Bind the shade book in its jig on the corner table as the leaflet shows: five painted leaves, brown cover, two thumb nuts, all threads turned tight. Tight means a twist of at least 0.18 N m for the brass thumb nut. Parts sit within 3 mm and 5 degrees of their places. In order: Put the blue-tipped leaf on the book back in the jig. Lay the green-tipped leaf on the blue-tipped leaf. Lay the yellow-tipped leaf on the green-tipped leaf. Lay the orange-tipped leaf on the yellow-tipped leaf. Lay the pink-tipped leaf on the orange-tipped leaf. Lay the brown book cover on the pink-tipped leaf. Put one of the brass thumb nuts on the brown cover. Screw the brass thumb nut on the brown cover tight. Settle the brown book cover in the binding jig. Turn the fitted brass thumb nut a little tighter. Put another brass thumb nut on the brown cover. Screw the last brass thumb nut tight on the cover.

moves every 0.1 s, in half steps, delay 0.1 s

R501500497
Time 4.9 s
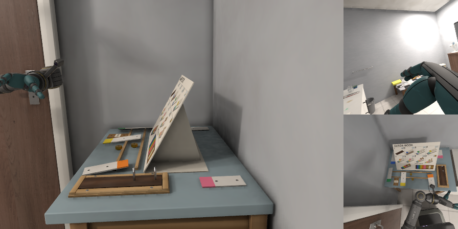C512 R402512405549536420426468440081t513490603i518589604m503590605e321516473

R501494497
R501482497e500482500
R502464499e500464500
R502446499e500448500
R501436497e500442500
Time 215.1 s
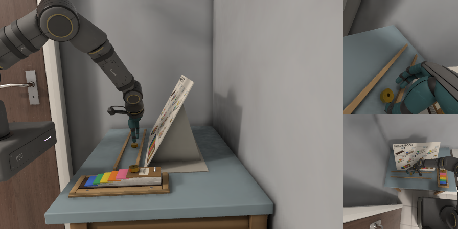C512 R459570483500600500496500600040t512513604i520566605m506565606e431471408

R499526498
R499514498
hold
hold
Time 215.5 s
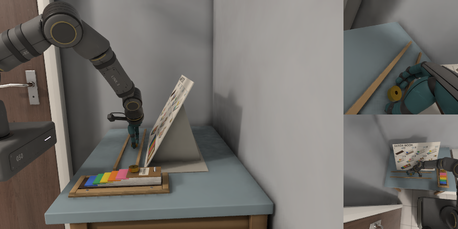C512 R459573483500600500496500600040t512513604i520566605m506565606e432473409

hold
Rt501503500i500497500m500497500
Rt501505500i500495500m500494500
Ri500495500
Rt500504500i500495500m500494500
Rt500504500i500495500m500494500
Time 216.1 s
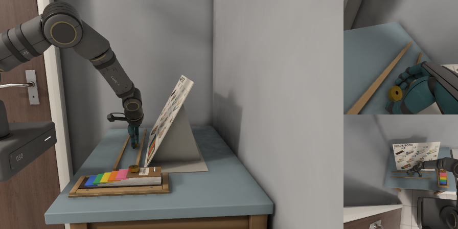C512 R459573483500600500496500600031t513517604i520561605m506560606e432473408

Ri500495500m500494500
Rt500504500i500495500m500494500
Rt500504500i500495500m500494500
Rt500501500i500495500m500499499
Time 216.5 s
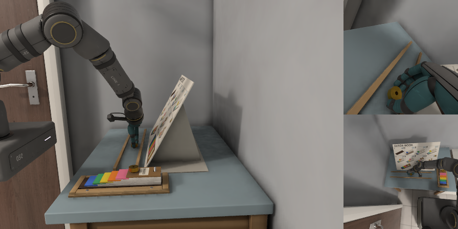C512 R459573483500600500496500600022t513520604i520555605m506554606e432473409

Rt500499500
Rt500505499i499498499m500496498
Rt501511498i499497499m499494499
R499494498t501509498i499499499m500495499
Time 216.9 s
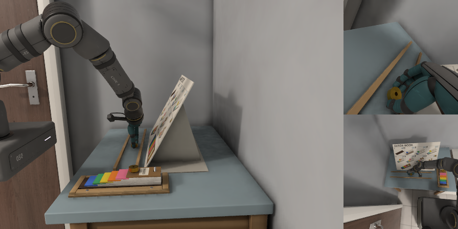C512 R459573483500600500496500600021t513520605i520553605m506553605e432473409

R499476498t501509498i499498499
R499452498t500509498i499497499m500495498
R502430493502498499500
R503420480502494499500
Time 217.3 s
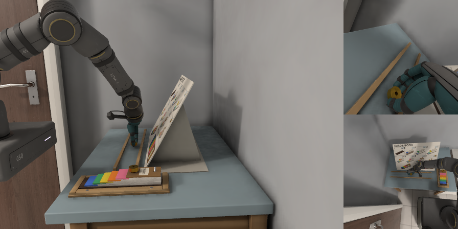C512 R459569483500600500496500600020t513521604i520554605m506553606e430469408

R505432445500484500500
R509450407500472500500
R511468378500464500500t500510498i500495499m500494498e483484427
R513478365501460502500t500512497m500493497
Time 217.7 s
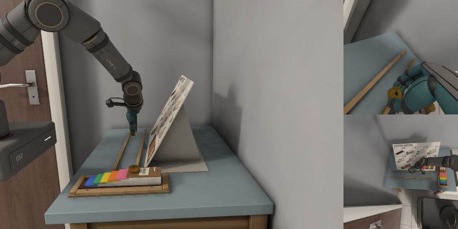C512 R459558474500600500486500599019t513521604i520554605m505553606e426463398

R514482362501458502500
R516484361499458503500
R522486361498456501500m499493497
R529488363498456501500
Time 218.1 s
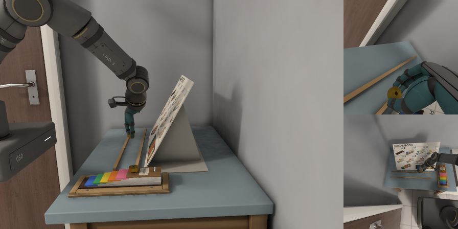C512 R462555451500600501463499593019t513521604i521553605m506552606e423463387

R536492364500456500500
R543494366500456500500
R548498366498454501500
R554500371498454501500
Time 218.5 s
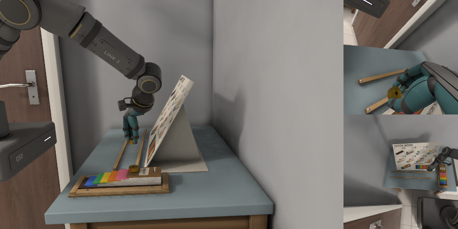C512 R468553429501600501441500581019t513522604i521553605m505552605e424468381

R567504389498454501500
R579508410498456501500
R581512443498462501500
R572514469498470501500
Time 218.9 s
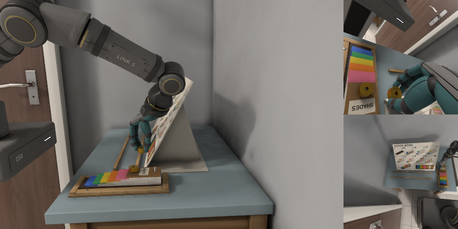C512 R479554411500600501422500563018t513522604i521553605m505552605e431480383

R547510489
hold
R506502500499496498500
hold
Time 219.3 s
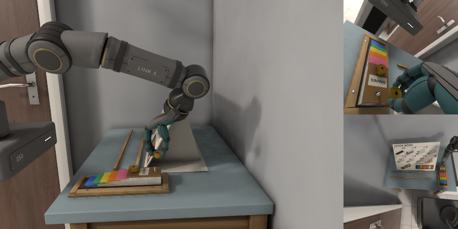C512 R487555408500600500416500555018t513522604i521553605m505552605e435488388

R500500500
hold
R499500498
R491508488
R485516478
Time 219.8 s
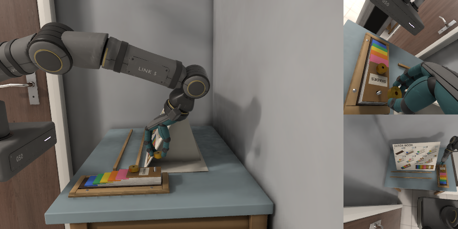C512 R486555408500600500416500554018t513522604i521553605m505552605e435488388

R485520478t501512497i498495498
R491518486
R496516495
R497514499
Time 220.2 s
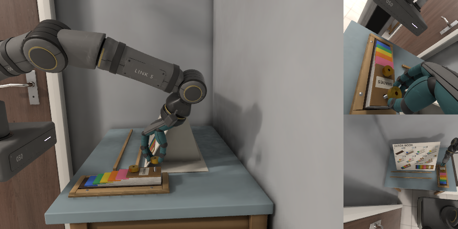C512 R484558405500600500416500554019t513522604i520553605m505552605e434487385

R499514498
R500512500
R500512500
R500512500
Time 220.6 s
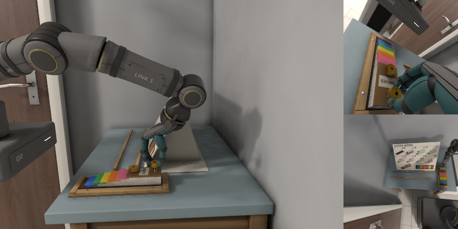C512 R484561405500600500416500554019t513522604i520553605m505552605e435489385

hold
hold
hold
R500500500500544500500t501513497i499494499m500492497
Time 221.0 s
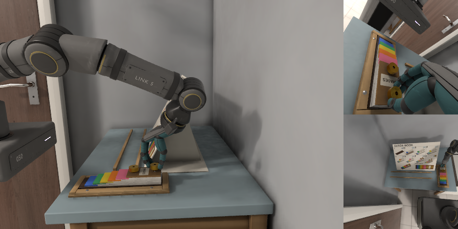C512 R484562405500600500416500554019t513522604i520553605m505552605e435489385

R500500500500586500500t501514496i499493498
R502500499501622502500
R501500497501632502500
R502500499501636502500
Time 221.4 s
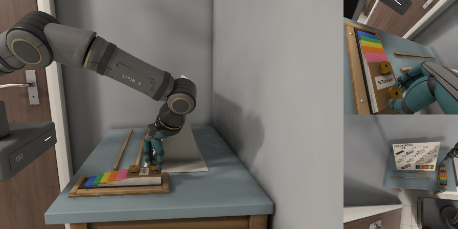C512 R485562405500600500457500590018t511522604i520553605m505551605e429481376

R499500498500636500500
R499500498500636500500
R499500498502636499500
R499500498502636499500
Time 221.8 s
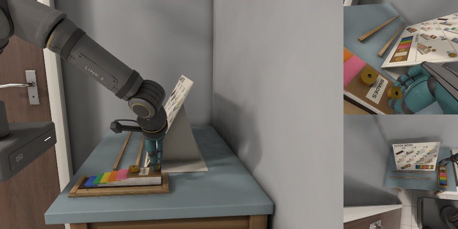C512 R485562405500600500533500594018t511522604i520553605m505551605e418468370

R499500498500634500500
R499500498500634500500t504515496
R499500498500634500500
R499500498500636500500e504454584
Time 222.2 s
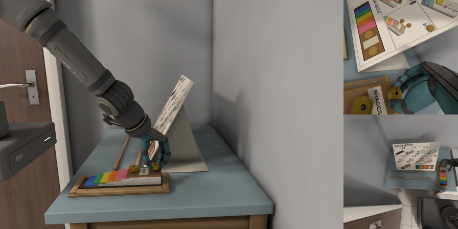C512 R485562405500600500590500544018t511522604i520553605m505551605e412458375

R499500498500636500500
R501500497498636501500e523482594
R501500497498634501500
R499500498498634501500
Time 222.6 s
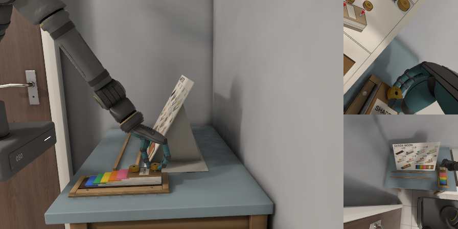C512 R485562404500600501595500468018t512521604i519553605m505550605e416454390

R497500499498628501500
R498500501498592501500
R499500503499550503500
hold
